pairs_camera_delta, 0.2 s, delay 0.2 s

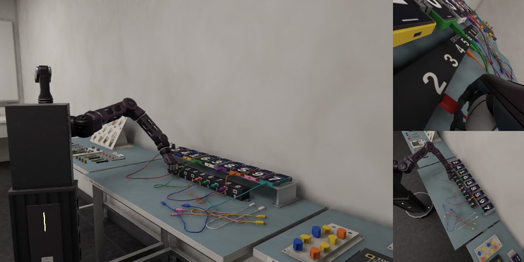R -128 237 1832, 2 98 19, 60 14 -79, 0, tips 12 33 90, 16 45 92, 6 37 53, -8 35 47, -18 34 43. Base. Camera 569, 1 -99 -17

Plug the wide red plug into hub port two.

position x=+7 y=-2 z=+10 rotation rx=+0.2 ry=-0.6 rz=-0.3 thumb thumb_x=+4 thumb_y=+13 thumb_z=-8 index index_x=+3 index_y=-13 index_z=-9 middle middle_x=+0 middle_y=+0 middle_z=+1 ring ring_x=+0 ring_y=+0 ring_z=+1 little little_x=+0 little_y=+0 little_z=+0
